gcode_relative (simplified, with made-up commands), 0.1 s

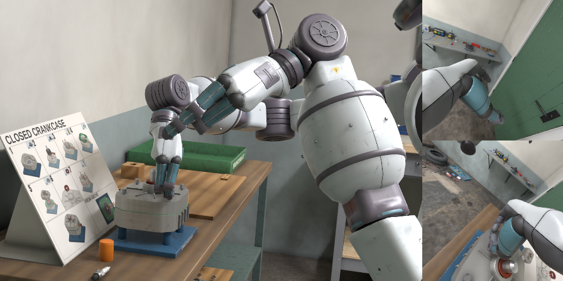R 677 134 986, -1 0 -100, -21 98 0, 0, tips 24 44 134, 27 70 136, 9 54 93. L 532 590 1231, 79 5 -61, 9 -100 4, 68, tips 21 2 153, 21 -118 155, 9 -54 93. Base. Camera 272 1553 1380, 21 -96 -17, -97 -23 7

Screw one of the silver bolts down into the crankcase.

T1 G91 G1 X0.0 Y-1.5 Z0.0 A-0.2 B0.1 C-8.4 S0.0
T1 M100 (thumb) -0.1 0.1 -1.7
T1 M100 (index) 1.7 -5.6 -1.9
T1 M100 (middle) 0.0 -0.1 -1.2
T2 G91 G1 X0.0 Y0.0 Z0.0 A0.0 B0.0 C0.0 S67.8
